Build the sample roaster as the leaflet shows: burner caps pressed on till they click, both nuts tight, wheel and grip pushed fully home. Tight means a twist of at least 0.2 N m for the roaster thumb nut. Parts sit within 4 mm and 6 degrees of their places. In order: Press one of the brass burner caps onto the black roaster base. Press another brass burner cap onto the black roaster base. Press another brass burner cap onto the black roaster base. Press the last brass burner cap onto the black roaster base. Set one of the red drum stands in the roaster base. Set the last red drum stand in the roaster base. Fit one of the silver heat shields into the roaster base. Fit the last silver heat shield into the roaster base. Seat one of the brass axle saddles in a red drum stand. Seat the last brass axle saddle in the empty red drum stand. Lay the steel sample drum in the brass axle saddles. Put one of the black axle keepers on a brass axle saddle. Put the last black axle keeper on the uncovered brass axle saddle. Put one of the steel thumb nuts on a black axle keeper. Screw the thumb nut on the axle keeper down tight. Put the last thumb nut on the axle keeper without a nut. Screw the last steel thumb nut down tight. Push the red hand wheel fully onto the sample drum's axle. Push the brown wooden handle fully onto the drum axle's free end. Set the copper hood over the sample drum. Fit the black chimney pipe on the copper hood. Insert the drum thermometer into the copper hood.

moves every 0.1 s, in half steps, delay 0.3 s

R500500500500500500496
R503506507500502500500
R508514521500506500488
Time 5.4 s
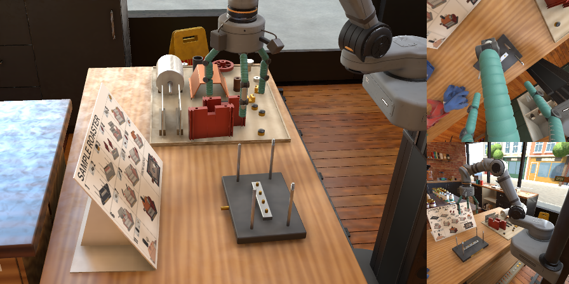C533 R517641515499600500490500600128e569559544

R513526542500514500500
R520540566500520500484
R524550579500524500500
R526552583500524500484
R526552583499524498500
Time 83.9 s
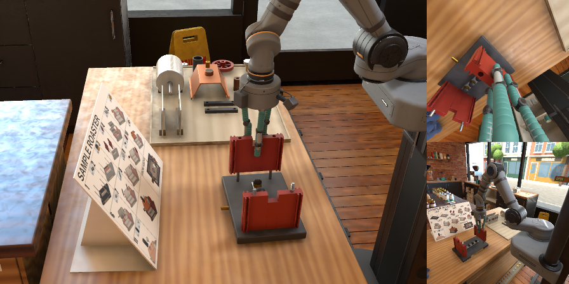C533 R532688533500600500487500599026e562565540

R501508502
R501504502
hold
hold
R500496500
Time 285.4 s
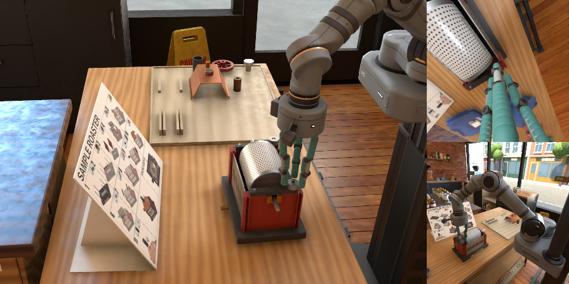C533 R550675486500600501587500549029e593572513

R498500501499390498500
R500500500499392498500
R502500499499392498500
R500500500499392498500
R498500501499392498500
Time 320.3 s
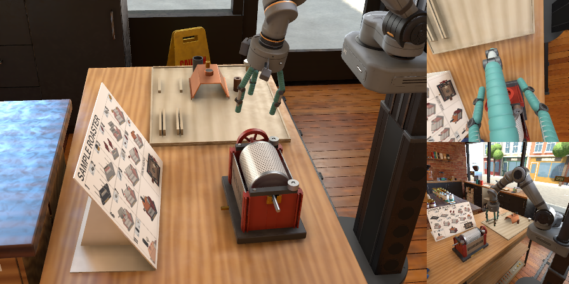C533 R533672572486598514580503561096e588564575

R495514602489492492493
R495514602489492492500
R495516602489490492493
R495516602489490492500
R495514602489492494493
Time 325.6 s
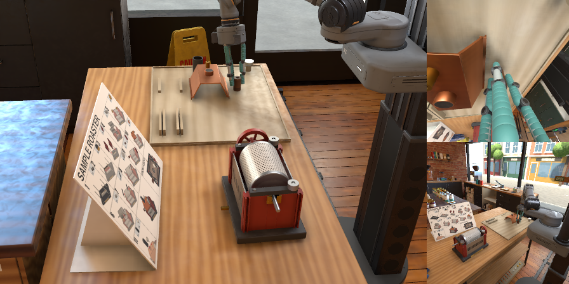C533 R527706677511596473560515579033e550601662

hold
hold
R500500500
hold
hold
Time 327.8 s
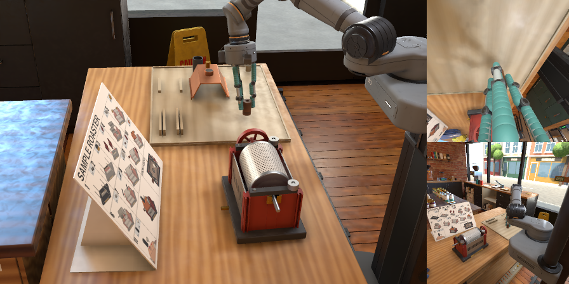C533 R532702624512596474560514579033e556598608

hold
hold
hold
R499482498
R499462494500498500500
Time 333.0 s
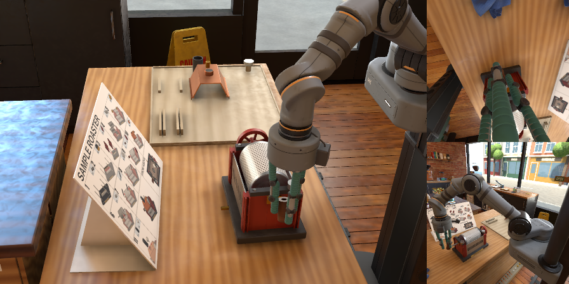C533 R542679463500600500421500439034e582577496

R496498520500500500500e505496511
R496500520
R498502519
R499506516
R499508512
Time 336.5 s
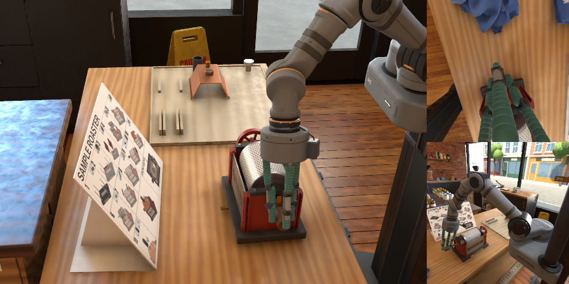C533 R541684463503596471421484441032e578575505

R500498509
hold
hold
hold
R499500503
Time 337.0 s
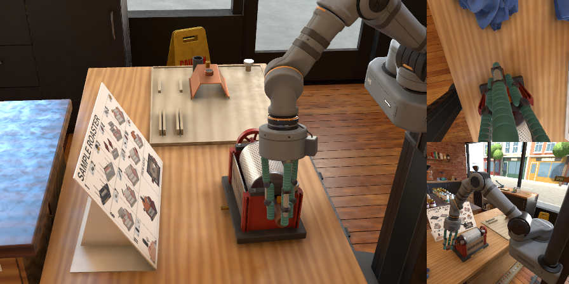C533 R541684465503596471421484441032e578575507

R499500507
R499498512
R499498512
R499500512
R499500512
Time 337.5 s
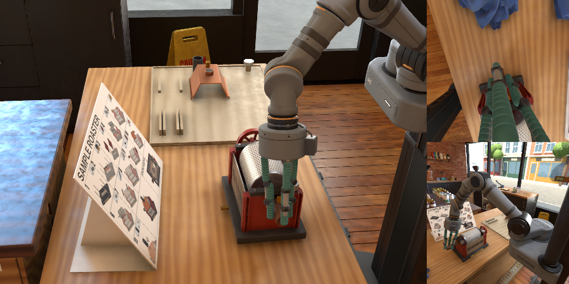C533 R541684466503596471421484441032e578574507

R499498512
R499498512
R500498513
R498498514
R497498512
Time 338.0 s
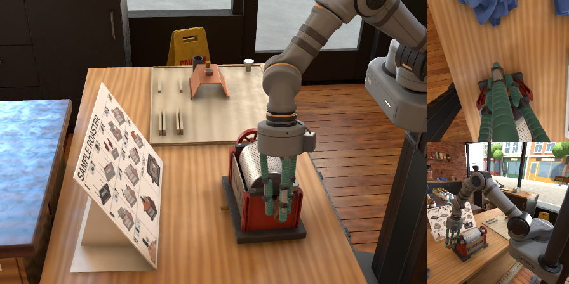C533 R540684469503596471421484441032e577574509

R499498512
R499498507
hold
hold
R501498502
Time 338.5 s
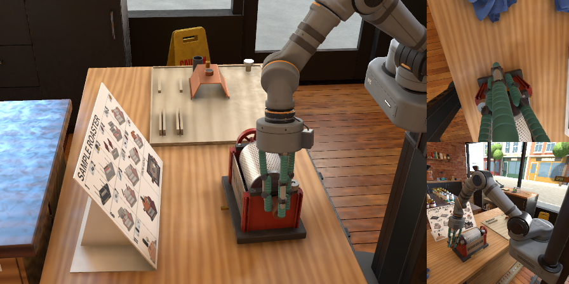C533 R540684472503596471421484441032e577573511

hold
R501500502500500500510
hold
hold
R500500500
R499498498
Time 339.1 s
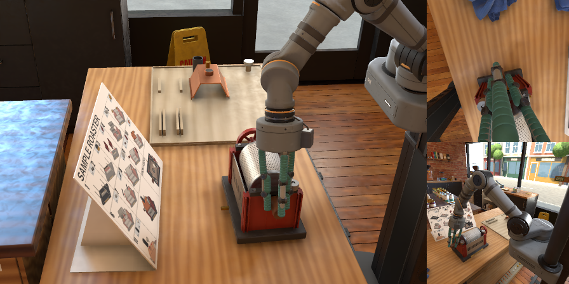C533 R540684472503596471421484441036e577573511

R500492500
R500482500
R500470500
R500460500
R500452500
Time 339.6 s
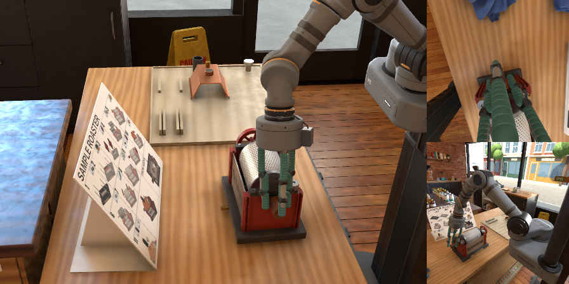C533 R540682472503596471421484441042e578572511

R500448500
R500448500e521484508
R500454500
R502468499
R499482498
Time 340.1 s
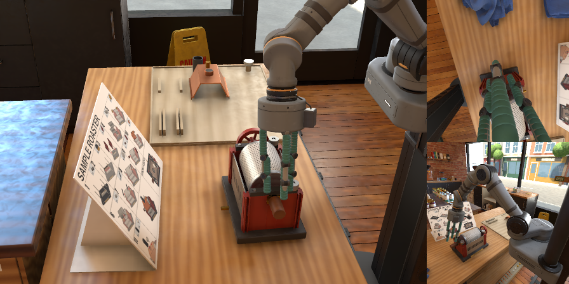C533 R540669473503596471421484441042e583566513

hold
hold
hold
hold
B500497500
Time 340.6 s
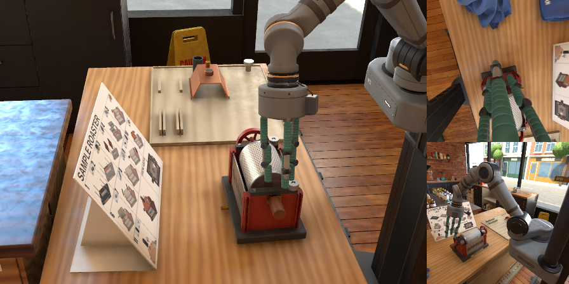C533 R540664472503596471421484441042e585564514

B500487500
B500473500
B500462500
B500460500
B500470500
B500486500
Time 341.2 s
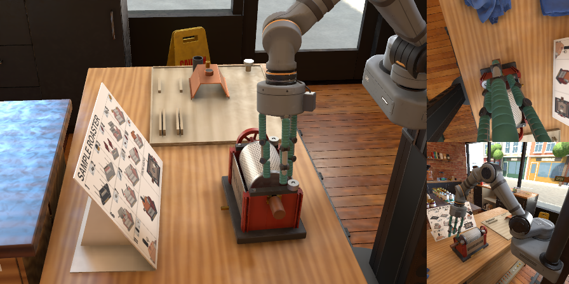C533 R539664482503596471421485440042e584564524

hold
hold
hold
hold
hold
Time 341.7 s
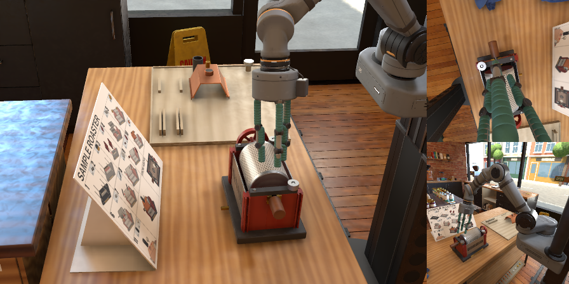C533 R538665490503596471421484441042e583564532

R500500500
hold
hold
hold
R497494517500502500500
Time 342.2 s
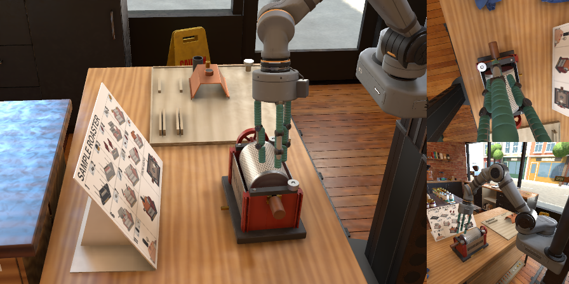C533 R538664490503596471421484441042e583564532

R493490536502506499500
R487492566503510496500
R482496590505512496500
R478502603505514496500
R479506607506514495500
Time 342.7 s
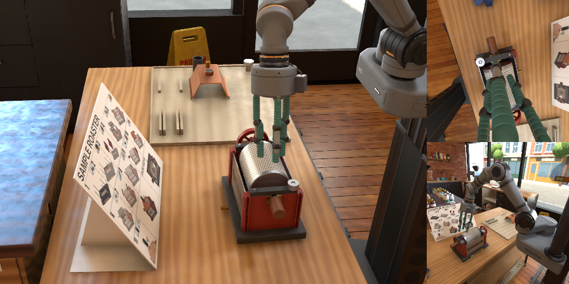C533 R537663499503596472418486444042e583562536

R480508609507514497500
R478508609507514497500
R478508609507516497500
R478510609507516497500
R479510607505516497500e482508546
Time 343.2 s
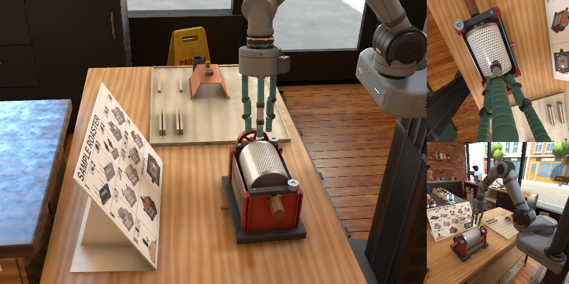C533 R532664525502597476412490454042e579560547

R479510607505514497500
R479512607507516497500
R478512609507516497503
R478512609505516497500
R478510609506516499500
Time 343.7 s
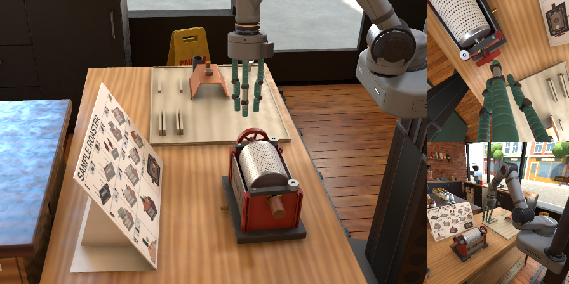C533 R525667558502598481405496469042e572562564

R479508607508516498500
R479510607505514497500
R477512608506514499500
R478512609506516499500
R479510607506516499500e478526557
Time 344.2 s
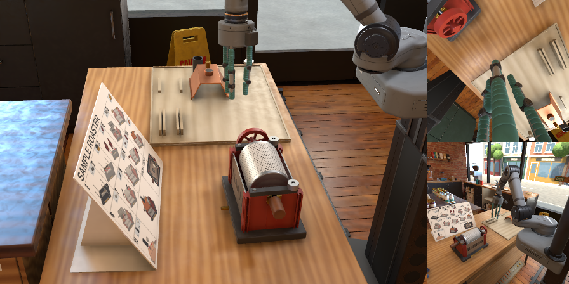C533 R520669586502599486402499482045e565564577

R479510607506516499500
R479510607507516501500
R477510608507516501500
R478510609506516499500
R478512609504516500500
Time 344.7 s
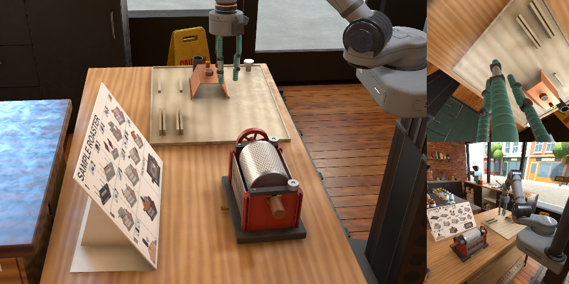C533 R513673619501600491400501498045e557572598

R479514607505514502500
R479514607507514501500
R477514608507516501500e483548568
R478516605506516504500e487552568
R481518593505514502500
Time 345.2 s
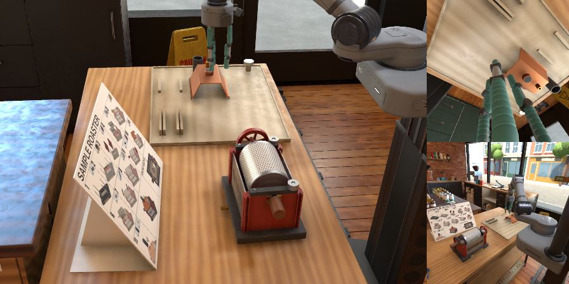C533 R508676649502600495401502513045e550582618

R485518576505510502500
R488520550504506503500
R492520526504504503500
R495514509
R498510501501500502500
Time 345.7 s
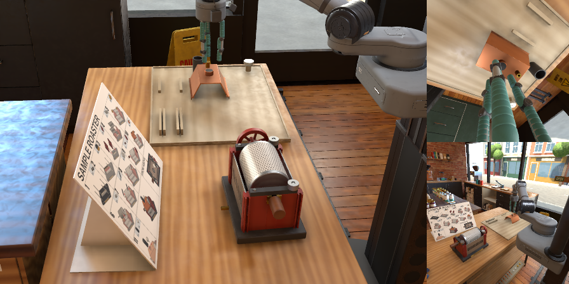C533 R503681672501600499403501525045e546595635

hold
R500502500
hold
hold
hold
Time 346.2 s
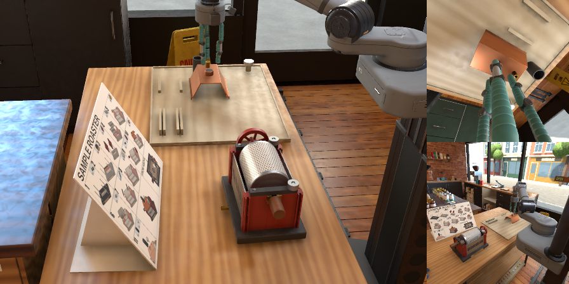C533 R503683673500600500403500525045e546597636

R500508500
R500518500
R499528498
R497532499
R497534499
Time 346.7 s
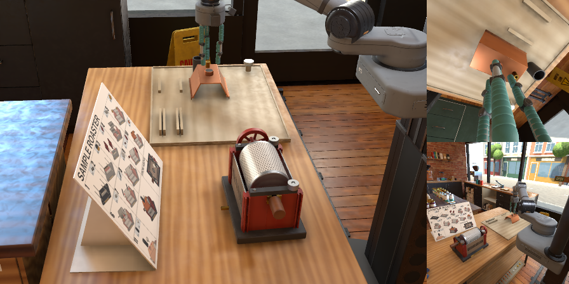C533 R503685673500600500403500525045e546597636

R500532500
R502524499
R500512500
hold
R500502500
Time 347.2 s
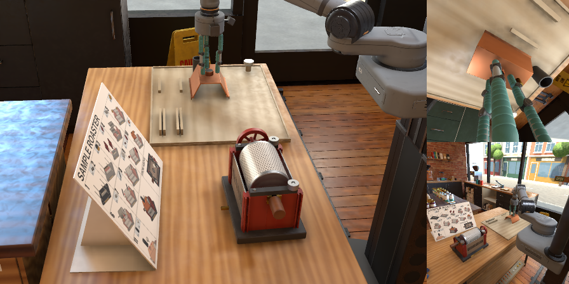C533 R503694673500600500403500525045e545602636

R500500500500500500476
R500500500
hold
hold
hold
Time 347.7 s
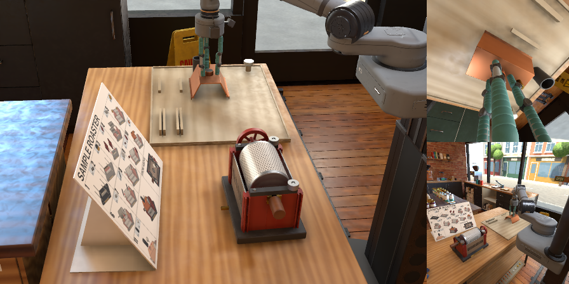C533 R502694673500600500403500525042e545603636

hold
hold
hold
R500492500
R501480497
R505464482
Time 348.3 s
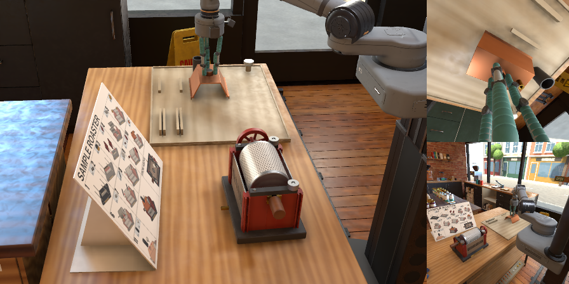C533 R502694673500600500403500525030e545603636

R508452461
R512448431e511448438
R518452410
R519458399
R521462398
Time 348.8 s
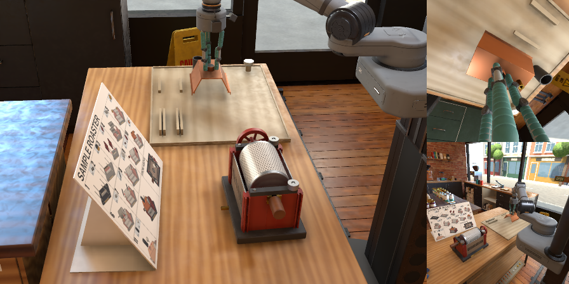C533 R504685665499600500403499525030e547593628

R521464398
R522468397499498498500
R522470395
R522470395
R520470396e530474422
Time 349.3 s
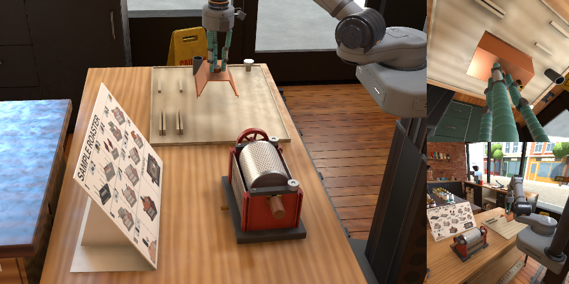C533 R510675637499600500403499524030e554578605

R520472396499498498500e530472427
R522472395e530468431
R520472396e531476430
R521472398e531478435
R522472397499498498500
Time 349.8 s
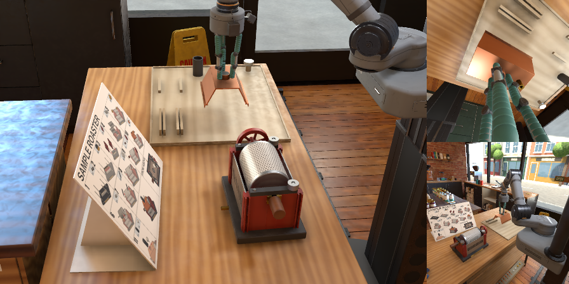C533 R515669611499600500403499524030e561570588

R521472398
R521472398
R521472398
R521472398499498498500
R520472396
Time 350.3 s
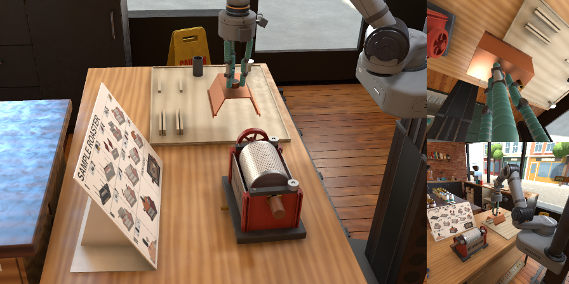C533 R521660579499600500403499523030e573562566

R520474396
R521474398500498500500
R521474398
R520474396
R520478396
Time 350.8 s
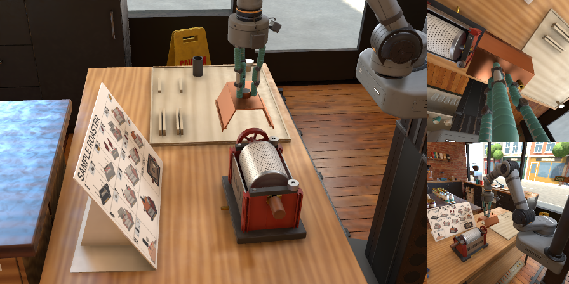C533 R527653551500600500402500522030e581558552

R522484397500498500500e517510450
R522488397e514514449
R522498395
R519514403
R513536432
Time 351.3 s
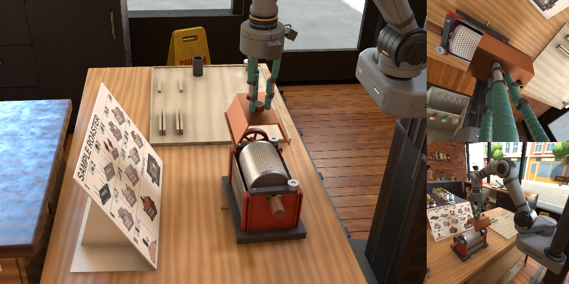C533 R532649525500600501402500521030e586559541

R505552464
R502548490
R501534502
R500520504
R500510500
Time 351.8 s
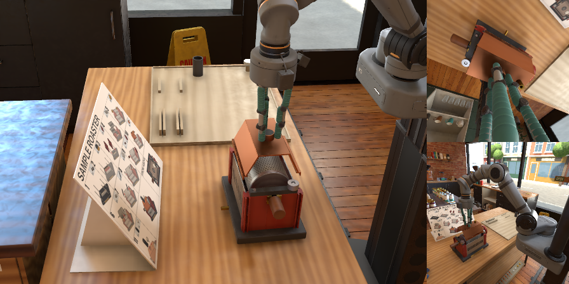C533 R535658505500600500402500521030e585565529

R500504500
hold
hold
hold
hold
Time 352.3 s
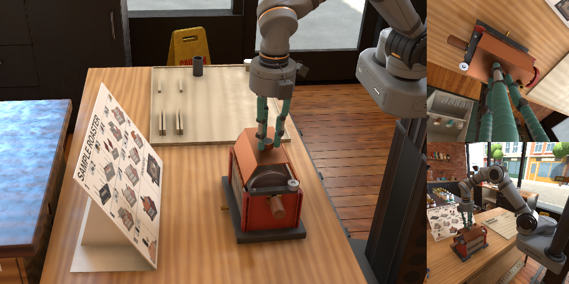C533 R535662505500600500402500521030e585566529

hold
R501500502500498500500
R503502501
R503504501
hold
R500504500
R500508500
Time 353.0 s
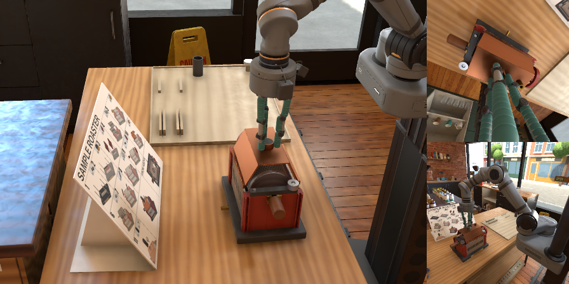C533 R536663506500600500402500520030e585566529

R500510500
R500508500
R500506500
R502506499
R502508499
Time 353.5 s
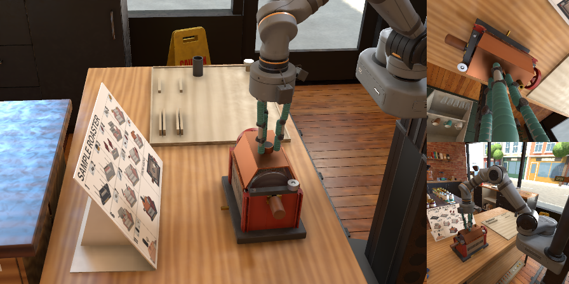C533 R536665506500600500402500520030e584567529

R501508502
R501504502
R500498500
R500498500
hold
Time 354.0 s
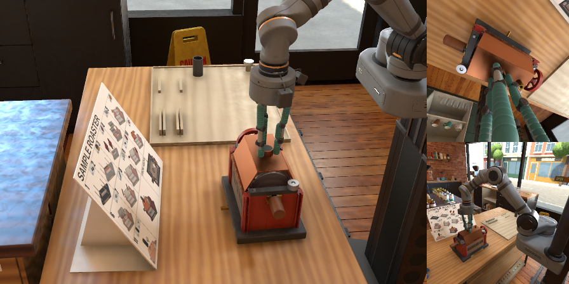C533 R536667506500600500402500520030e584567528

hold
hold
hold
R500500500500500500510
hold
hold
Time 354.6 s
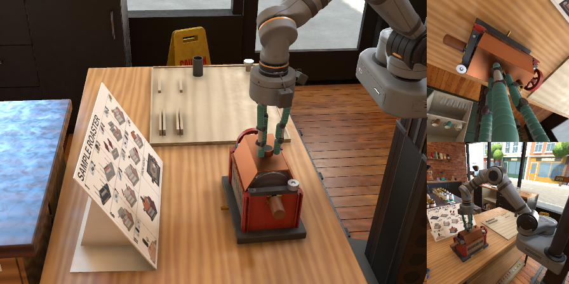C533 R536667506500600500402500520030e583568528

hold
hold
R500494500
R500486500
R500474500
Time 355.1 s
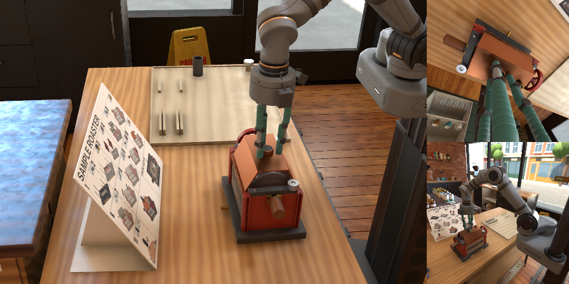C533 R536667506500600500402500520040e584567528

R500462500
R500458500
R500462500
R500472500501498497500
R497482499
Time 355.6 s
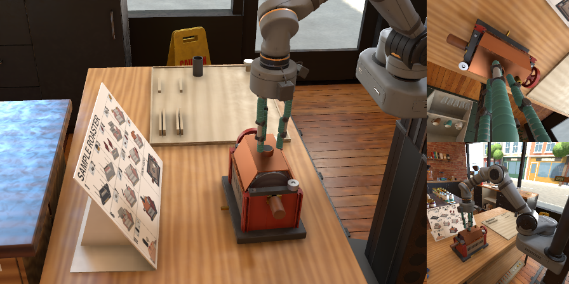C533 R536660506500600500402500520040e585564530

R498492501500500500500
hold
R502500499
hold
hold
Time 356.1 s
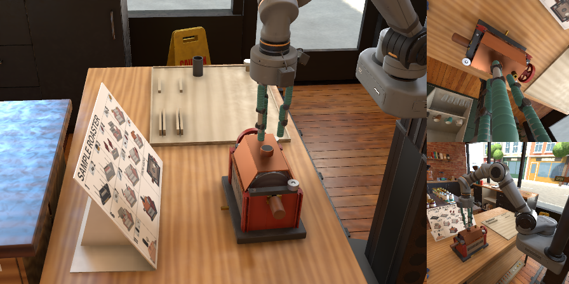C533 R536655506500600500402500519040e586563531

B500495500
B500483500
B500468500
B500455500
B500446500
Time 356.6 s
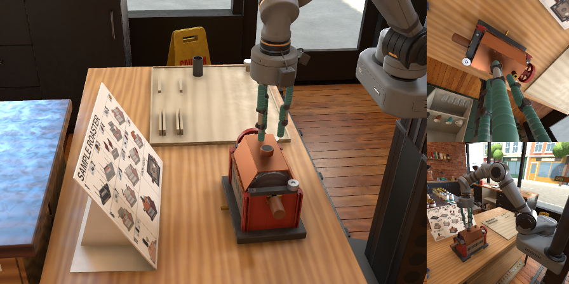C533 R536655506500600500402500519040e585563533

B500443500
B500444500
B500451500
B500461500
B500475500
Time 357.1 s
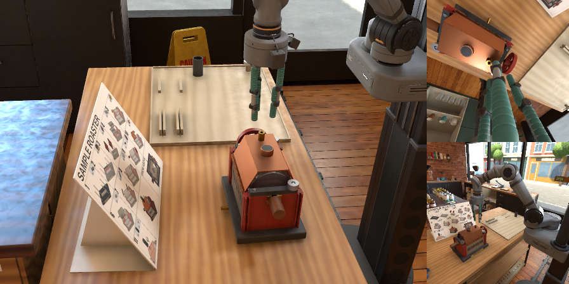C533 R533655531500600500402500519040e583563556

B500489500
hold
hold
hold
hold
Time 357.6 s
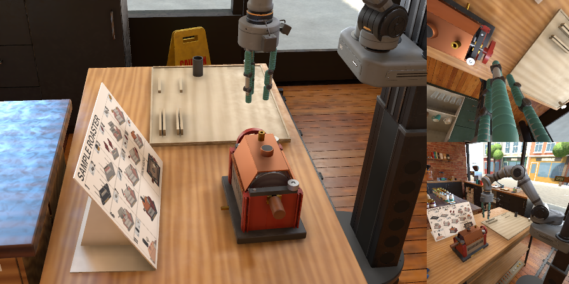C533 R531654550500600500402500519040e582563574

hold
hold
hold
R496502515500504500500
R491506537500508500500
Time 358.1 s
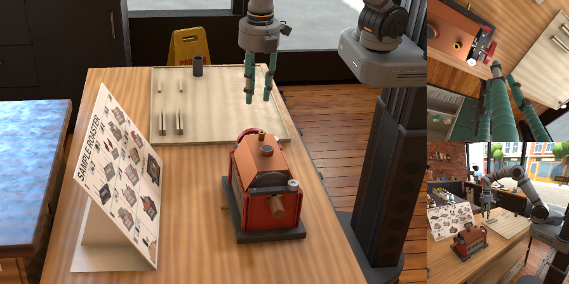C533 R532655549500600500402500519040e582563574

R484510565500512500500
R478514585500516500503
R474516596500520500500
R475518598500520500500
R474518600500520500500
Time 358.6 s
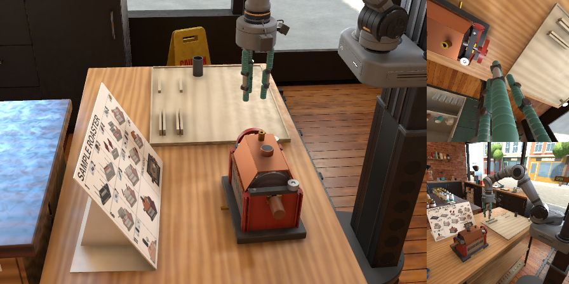C533 R530656557500600500403500525040e581562578

R474516600500520500500
R474516600502520499500
R474518600502520499500e475512545
R474518600500520500503
R476516600501520502500
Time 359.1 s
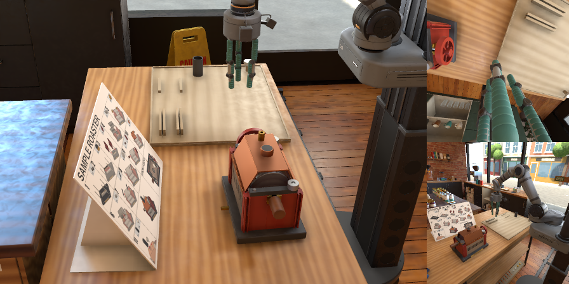C533 R523661584500600499409500542044e575561591

R474516600503520501500
R474518600502520499500
R473518599500520500500
R473518599501520502503
R474518600501520502500
